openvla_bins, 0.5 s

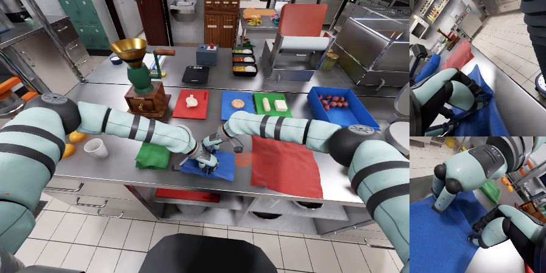R 21 69 662, -1 64 77, -100 -7 5, 1, tips 12 28 104, 17 41 105, 4 42 105. L 16 134 607, 2 65 76, -100 -5 7, 1, tips 13 -27 105, 19 -40 105, 3 -41 105. Base. Head 6 46. Camera 1424, -1 -64 -76

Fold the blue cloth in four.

128 125 125 128 128 128 0 129 133 126 128 124 126 128 125 128 128 125 125 128 128 128 0 128 124 126 128 131 127 128 130 128 128 128 128 128 128
